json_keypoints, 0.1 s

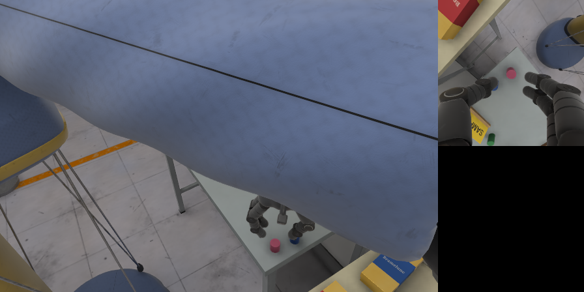R 424 -497 82, -3 6 -100, -49 87 7, 50, tips 0 -37 177, 15 35 178, -15 35 178. Base. Camera 38 -762 748, 50 58 -65, 71 -70 -8
{"arm": {"points": [427.6, -504.2, 201.6, 440.8, -527.4, 79.5, 406.9, -466.9, 84.1], "thumb": [0.0, -36.8, 176.9], "index": [15.2, 35.4, 178.1], "middle": [-15.2, 35.1, 178.4]}, "base": [0.0, 0.0, 0.000]}

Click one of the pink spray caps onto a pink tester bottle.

{"arm": {"points": [427.3, -506.1, 201.1, 440.1, -530.6, 79.2, 406.4, -469.3, 83.5], "thumb": [0.0, -36.6, 176.9], "index": [15.2, 35.6, 178.1], "middle": [-15.2, 34.8, 178.4]}}
